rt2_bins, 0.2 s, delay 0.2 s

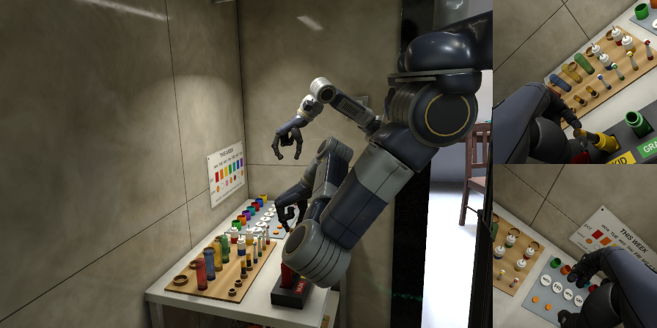R 444 -261 303, 0 0 -100, 100 -1 0, 39, tips 15 20 124, 24 73 125, 6 74 126, -10 41 66, -21 39 60. L 373 -2 162, 0 1 -100, -100 0 0, 2, tips 15 -34 124, 16 -58 125, 7 -45 63, -10 -42 56, -22 -41 51. Base. Camera 154 843 545, 36 -90 -23, -93 -36 -6

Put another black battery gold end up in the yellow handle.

0 128 128 128 128 128 128 153 128 128 128 128 128 128 128 128 128 128 128 128 128 128 128 129 128 115 129 129 128 255 128 128 128 128 128 128 128 128 128 128 128 128 128 128 128 128 128 128
